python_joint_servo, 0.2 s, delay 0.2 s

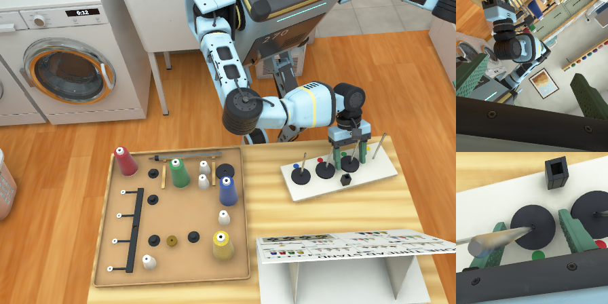R joints 111 16 -98 100 -129 86 99, 552 -41 34, 49 -10 -87, -20 -98 0, 68. L joints 116 28 -57 41 135 -104 51, 616 184 317, -27 -89 -38, 50 -46 73, 110. Torso joints 384. Base. Camera 954 -587 1008, -52 20 -83, 44 89 -6
right.servo_j([1.929, 0.288, -1.704, 1.742, -2.258, 1.500, 1.736])
right.gripper.move(0.068)
left.servo_j([2.019, 0.485, -1.003, 0.717, 2.353, -1.819, 0.896])
left.gripper.move(0.110)
torso.move(0.384)
base.move(0.000, 0.000, 0.000)

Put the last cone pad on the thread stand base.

right.servo_j([1.960, 0.290, -1.673, 1.820, -2.222, 1.572, 1.773])
left.servo_j([2.019, 0.486, -1.002, 0.719, 2.354, -1.818, 0.897])
